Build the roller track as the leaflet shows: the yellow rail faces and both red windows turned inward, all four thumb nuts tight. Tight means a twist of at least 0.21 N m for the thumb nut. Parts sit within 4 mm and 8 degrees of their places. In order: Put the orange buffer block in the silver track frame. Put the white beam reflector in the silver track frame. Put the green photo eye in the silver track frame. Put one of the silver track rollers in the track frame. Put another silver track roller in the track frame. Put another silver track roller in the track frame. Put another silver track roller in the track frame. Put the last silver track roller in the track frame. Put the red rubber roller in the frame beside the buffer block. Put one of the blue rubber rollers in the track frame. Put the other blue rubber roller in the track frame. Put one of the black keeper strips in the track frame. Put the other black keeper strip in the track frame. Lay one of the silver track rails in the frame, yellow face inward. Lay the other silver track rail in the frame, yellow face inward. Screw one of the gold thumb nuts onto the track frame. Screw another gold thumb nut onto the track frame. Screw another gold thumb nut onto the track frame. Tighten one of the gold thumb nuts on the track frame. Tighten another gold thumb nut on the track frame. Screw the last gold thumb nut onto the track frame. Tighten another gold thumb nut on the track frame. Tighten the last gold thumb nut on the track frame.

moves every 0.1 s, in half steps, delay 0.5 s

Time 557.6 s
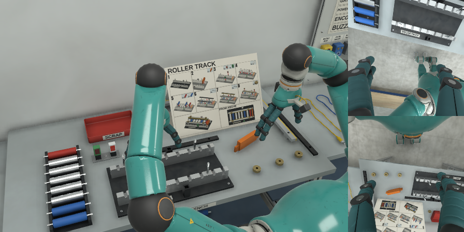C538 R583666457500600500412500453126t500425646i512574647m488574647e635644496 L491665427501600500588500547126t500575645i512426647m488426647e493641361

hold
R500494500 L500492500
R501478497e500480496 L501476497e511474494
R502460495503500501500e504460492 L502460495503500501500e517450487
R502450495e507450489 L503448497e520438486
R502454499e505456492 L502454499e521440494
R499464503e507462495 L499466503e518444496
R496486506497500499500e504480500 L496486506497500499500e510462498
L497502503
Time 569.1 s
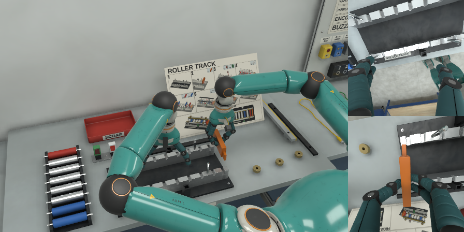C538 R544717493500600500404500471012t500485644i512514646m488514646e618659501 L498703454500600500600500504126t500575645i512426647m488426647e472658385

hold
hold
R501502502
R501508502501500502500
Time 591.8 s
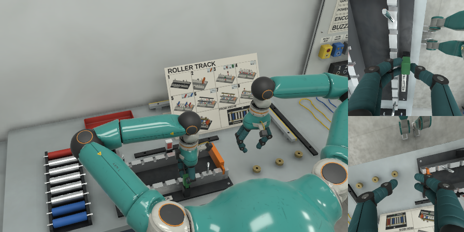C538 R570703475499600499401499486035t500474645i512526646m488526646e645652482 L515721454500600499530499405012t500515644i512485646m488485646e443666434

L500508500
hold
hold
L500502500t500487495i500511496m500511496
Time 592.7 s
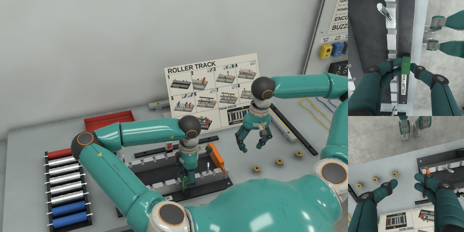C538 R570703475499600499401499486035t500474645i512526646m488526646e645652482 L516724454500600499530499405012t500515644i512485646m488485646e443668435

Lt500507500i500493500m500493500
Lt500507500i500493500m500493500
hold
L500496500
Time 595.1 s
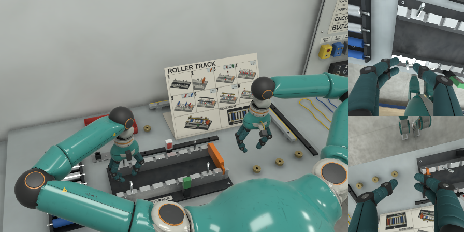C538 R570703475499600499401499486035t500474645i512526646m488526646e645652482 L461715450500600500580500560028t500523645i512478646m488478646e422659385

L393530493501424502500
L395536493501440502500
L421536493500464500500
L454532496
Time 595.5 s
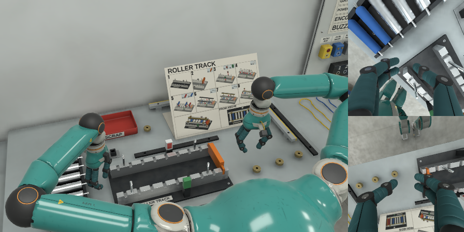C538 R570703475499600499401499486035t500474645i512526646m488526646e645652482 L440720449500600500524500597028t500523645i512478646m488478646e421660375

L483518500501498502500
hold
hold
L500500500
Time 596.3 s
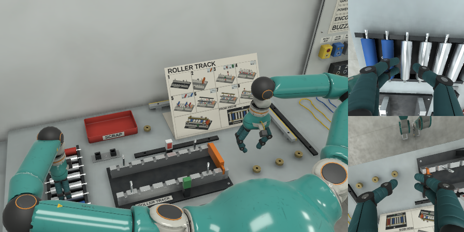C538 R570703475499600499401499486035t500474645i512526646m488526646e645652482 L413730447500600500469500595028t500523645i512478646m488478646e421662373

L503528501
L503534501e499502509
L500532500500502500500t500496500i500504500m500504500e500498506
L500520500t500495500i500505500
L500510500t500499500i500501500m500499500
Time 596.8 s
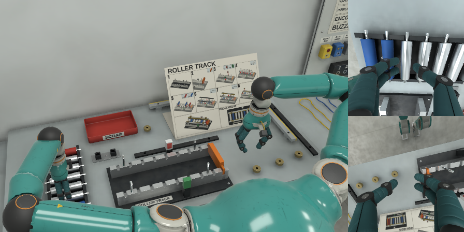C538 R570703475499600499401499486035t500474645i512526646m488526646e645652482 L413730447500600500469500595028t500523645i512478646m488478646e421662373

L500506500t500497498i500503499m500502499
Lt500491496i500507497m500507497
Lt500485494i500512496m500511496
Li500511496
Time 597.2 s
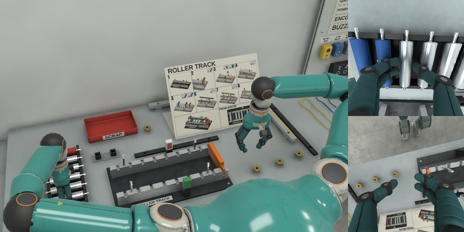C538 R570703475499600499401499486035t500474645i512526646m488526646e645652482 L414737447500600500470500595024t500521646i512480647m488480646e421663375

Li500511496m500511497
L500502500
L500486500
L502464499
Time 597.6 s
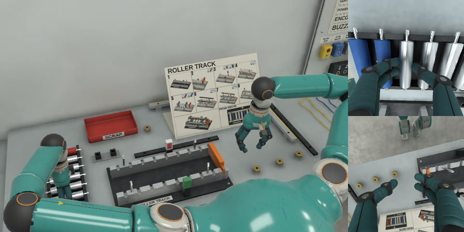C538 R570703475499600499401499486035t500474645i512526646m488526646e645652482 L414737447500600500470500596022t500519644i512481646m488481646e421663375

L504442500
L517428504500504500500
L545424513500518500500
L576426525500534500500
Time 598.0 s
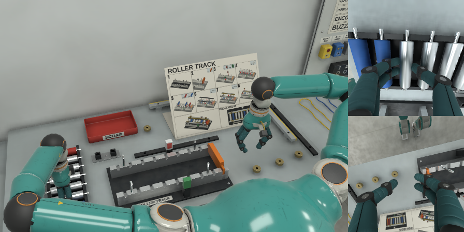C538 R570703475499600499401499486035t500474645i512526646m488526646e645652482 L414737447500600499470501596021t500519644i512481646m488481646e421663375

L598444534500544500500
L610464536498550501500
L617482537498550501500
L619490539499550498500e507498570
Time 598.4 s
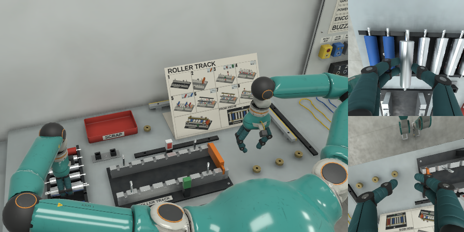C538 R570703475499600499401499486035t500474645i512526646m488526646e645652482 L416724448500600500473500596021t500519644i512481646m488481646e421661373

L618494537499548498500e514492576
L617494537500546500500
L619494539500546500500
L619494539501546497500
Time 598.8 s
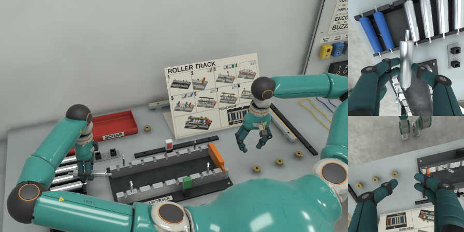C538 R570703475499600499401499486035t500474645i512526646m488526646e645652482 L438714455499600500507500600021t500519644i512481646m488481646e421660380

L619494539499546498500
L617496537499546498500
L618496537500546500500e560496593
L618496537502548499500e570494589
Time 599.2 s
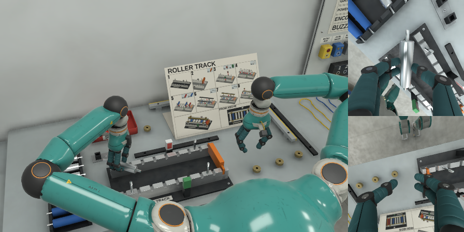C538 R570703475499600499401499486035t500474645i512526646m488526646e645652482 L467712464499600500545501589021t500519644i512481646m488481646e426659403

L619502539502550499500e575500585
L615514538499548498500e580512581
L604536533500542500500e578520571
L587554527500532500500e566530556
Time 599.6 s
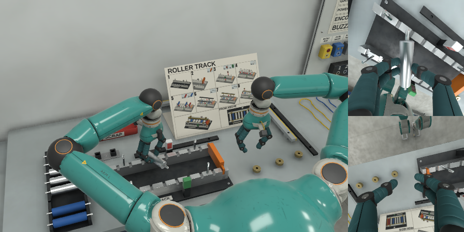C538 R570703475499600499401499486035t500474645i512526646m488526646e645652482 L492711472499600499573501568021t500519644i512481646m488481646e436659424

L553556516502518499500e538530533
L522550507e511524513
L503526501
hold
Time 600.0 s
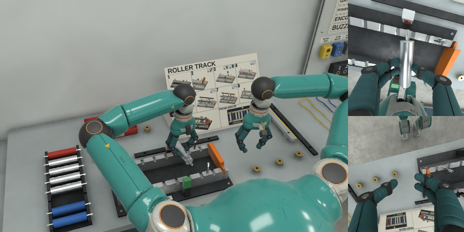C538 R570703475499600499401499486035t500474645i512526646m488526646e645652482 L517715480500600499592501539021t500519644i512481646m488481646e454661442

hold
L500500500
hold
hold
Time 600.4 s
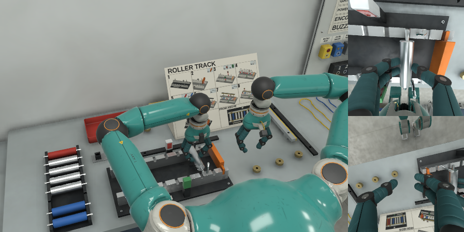C538 R570703475499600499401499486035t500474645i512526646m488526646e645652482 L524725482500600500595500531021t500519644i512481646m488481646e459666447

hold
L500500500499502498500
L497504503497504499500
L498508505
L499508503
L500508500
L500510500
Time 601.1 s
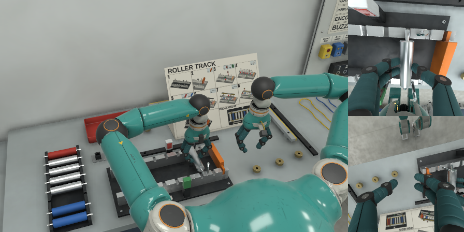C538 R570703475499600499401499486035t500474645i512526646m488526646e645652482 L524725482500600500595500531021t500519644i512481646m488481646e459666446

L500510500
L500510500
L500510500
L500510500
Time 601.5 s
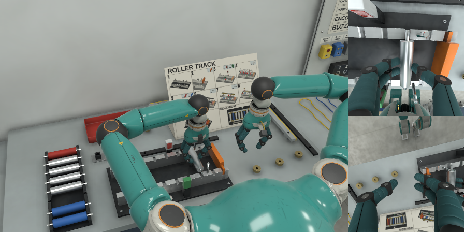C538 R570703475499600499401499486035t500474645i512526646m488526646e645652482 L524726483500600499596500530021t500519644i512481646m488481646e459667447

L500508500
L500508500
L500508500
hold
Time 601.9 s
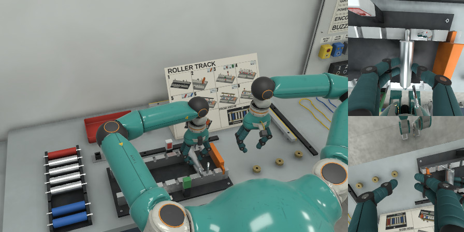C538 R570703475499600499401499486035t500474645i512526646m488526646e645652482 L524729483501600499595500530021t500519644i512481646m488481646e459669447

hold
L500502500t500490497i500508498m500509497
L500504500t500497499i500503499m500503499
Lt500501500i500499500m500499500
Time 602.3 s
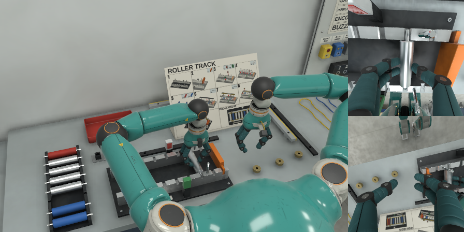C538 R570703475499600499401499486035t500474645i512526646m488526646e645652482 L524731483500600499596500530021t500519644i512481646m488481646e459670447

Lt500502500i500498500m500498500
R500500500 Lt500502500i500497500m500497500
Li500498500m500498500
L500498500
L500480500
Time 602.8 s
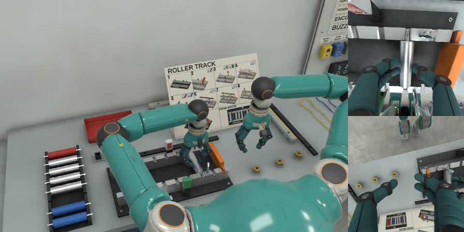C538 R570703475499600499401499486035t500474645i512526646m488526646e645652482 L524731483501600499595500530022t500520645i512481646m488481646e459670447

L496460500
L474444493499494498500t500501500m500499500
L446440486501484497500t500502500i500499500
L412454477502468495500t500502501
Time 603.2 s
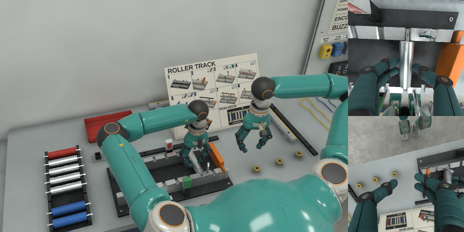C538 R570703475499600499401499486035t500474645i512526646m488526646e645652482 L524731483501600499596500530027t500522645i512478646m488478646e459670447

L389476471504454492500i500499501m500499501
L377492469504448492500e408492404
L377500467504446494500t500501500m500499500e416496395
L379506467506446493500e427498391
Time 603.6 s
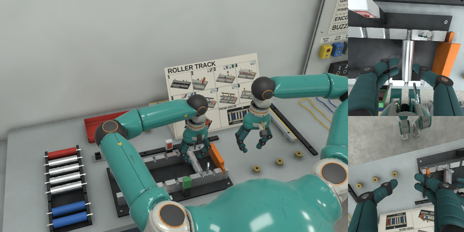C538 R570703475499600499401499486035t500474645i512526646m488526646e645652482 L520722482501600499594499533028t500523645i512478646m488478646e454665443

L379508467506448493500e437498385
L377506467507448495500e450496384
L379506467507448497500e466492391
L379506467507448497500
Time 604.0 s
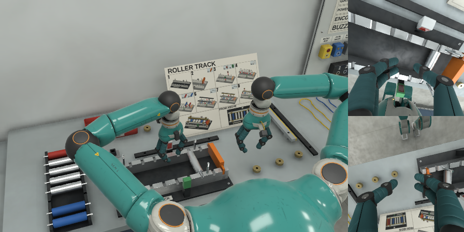C538 R570703475499600499401499486035t500474645i512526646m488526646e645652482 L497717476506600504578493562031t500524646i512476647m488476647e434663422

L379508467507448497500
L379508467508448499500
L379508468508448499500
L379508468509446501500
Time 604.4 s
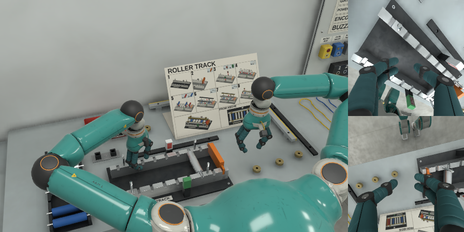C538 R570703475499600499401499486035t500474645i512526646m488526646e645652482 L470719469507599512547486587032t500525645i512476647m488476646e423662397

L382514470507448502500
L386524475507456502500
L394534480505468502500
L428538491503482503500
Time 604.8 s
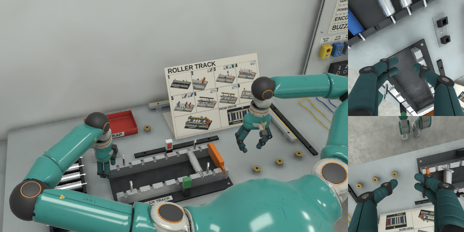C538 R570703475499600499401499486035t500474645i512526646m488526646e645652482 L444720462503598520510480598032t500525645i512476647m488476646e421661377

L463538499
L486524503
hold
L501500502500500500500
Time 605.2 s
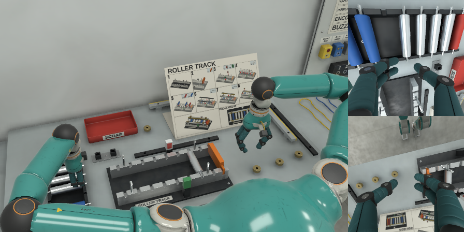C538 R570703475499600499401499486035t500474645i512526646m488526646e645652482 L418724456495597525475475594032t500525645i512476647m488476646e422660367

hold
hold
L502500499
hold
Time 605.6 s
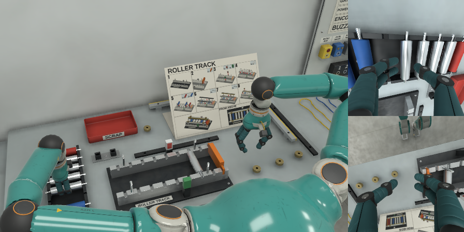C538 R570703475499600499401499486035t500474645i512526646m488526646e645652482 L410731456492597525471474592032t500525645i512476647m488476646e422661368

L501508502
L501520504
L500530506498498501500
L500532506
L498526507t500495500i500506500m500504500
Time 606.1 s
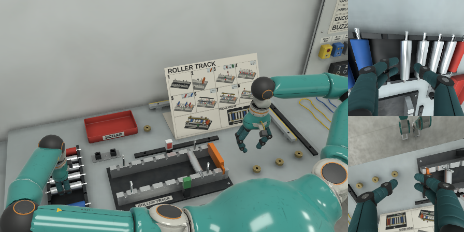C538 R570703475499600499401499486035t500474645i512526646m488526646e645652482 L411731456493597525471474592032t500525645i512476647m488476646e422661368

L500514504
L500506500t500495500i500506500m500504500
L500502500t500499500i500501499m500504500
Lt500494498i500505498m500503499
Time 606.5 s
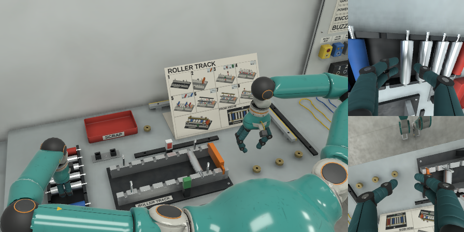C538 R570703475499600499401499486035t500474645i512526646m488526646e645652482 L411736457492597524470475592032t500525645i512476647m488476646e421662370

Lt500488495i500510496m500507497
Lt500483493i500514495m500511496
L500490500
L499470498
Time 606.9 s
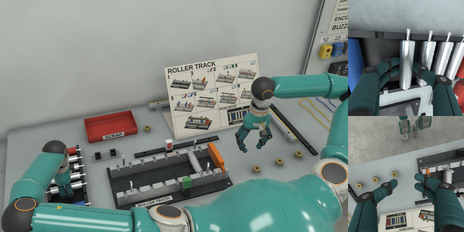C538 R570703475499600499401499486035t500474645i512526646m488526646e645652482 L411738458492597524470474592025t500522646i512480647m488480647e421663371

L509446501500502500500
L526428505500506500500
L554424512497520499500
L586434519493538498500
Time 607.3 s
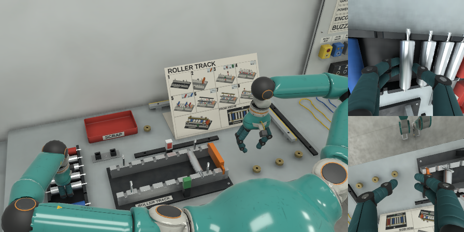C538 R570703475499600499401499486035t500474645i512526646m488526646e645652482 L411738458492597524470475592022t500520645i512481646m488481646e421663371

L611448522491550499500e500494539
L619460526491556499500
L623466526489558500500
L623474526490556502500
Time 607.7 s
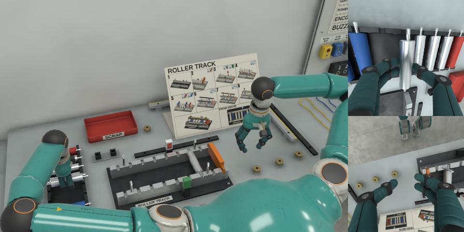C538 R570703475499600499401499486035t500474645i512526646m488526646e645652482 L414726458493597524474475593022t500520645i512481646m488481646e421661370

L623472526493556503500
L625472526491556504500e519494596
L625474526491556504500
L626476528491558505500
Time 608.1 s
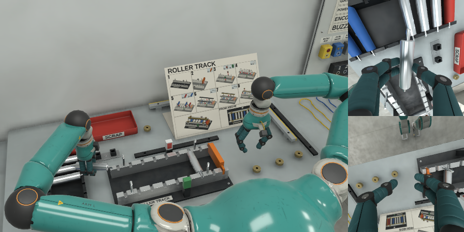C538 R570703475499600499401499486035t500474645i512526646m488526646e645652482 L442715464503598518516482597022t500520645i512481646m488481646e421660381

L625488526491562505500
L625504526492570507500e558500609
L611536522493568509500e561510599
L586570519495558508500e551528579
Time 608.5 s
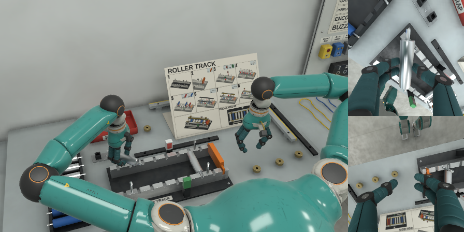C538 R570703475499600499401499486035t500474645i512526646m488526646e645652482 L469709469505599509555489583022t500520645i512481646m488481646e425660401

L555582511498538505500
L526568505501518502500
L506546500
L500518500
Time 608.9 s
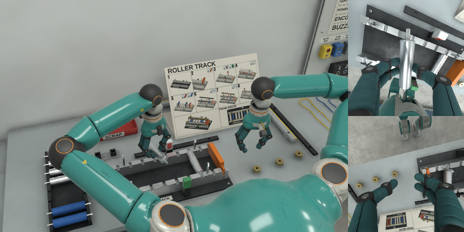C538 R570703475499600499401499486035t500474645i512526646m488526646e645652482 L495710474502600501588498547022t500520645i512481646m488481646e437660425

hold
hold
hold
hold
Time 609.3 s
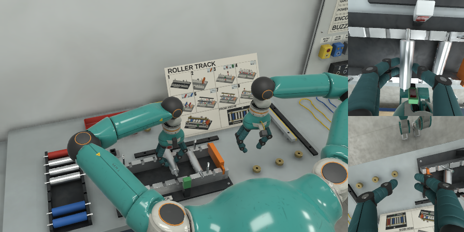C538 R570703475499600499401499486035t500474645i512526646m488526646e645651482 L502725476499600500595501530022t500520645i512481646m488481646e441667433

L500502500
L502506499502500499500
L504508499
L502510499
L500510500
L500510500
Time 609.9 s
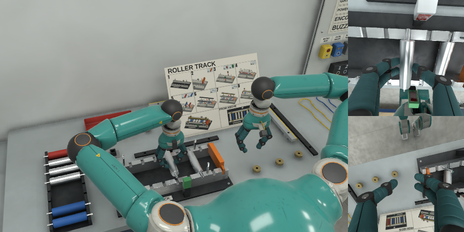C538 R570703475499600499401499486035t500474645i512526646m488526646e645651482 L502725476500600500595500530022t500520645i512481646m488481646e441668432

L500508500
L500508500
L500510500
L500510500501500502500
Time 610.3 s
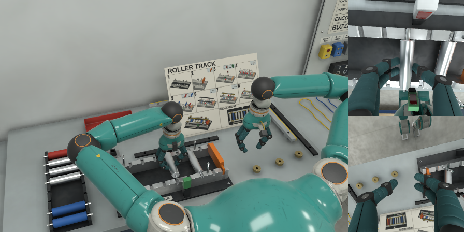C538 R570703475499600499401499486035t500474645i512526646m488526646e645651482 L502728476500600501595500530022t500520645i512481646m488481646e441669432

L500510500
L500510500
L500508500
hold
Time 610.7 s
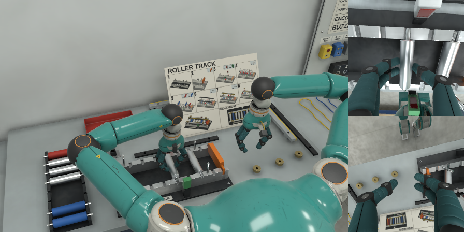C538 R570703475499600499401499486035t500474645i512526646m488526646e645651482 L503730476500600501595499530022t500520645i512481646m488481646e441670433

hold
L500502500t500489496i500510497m500508497
Lt500496499i500503499m500503499
Lt500501500i500499500m500499500
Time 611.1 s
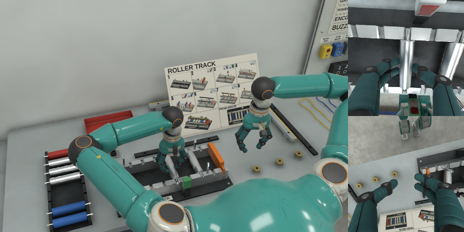C538 R570703475499600499401499486035t500474645i512526646m488526646e645651482 L502732476499600501595500530022t500520645i512481646m488481646e441671433

Lt500502500i500498500m500498500
Lt500502500i500498500m500498500
hold
Lt500501500
L500496500
L500478500t500501500i500499500m500499500
L497456499t500501500
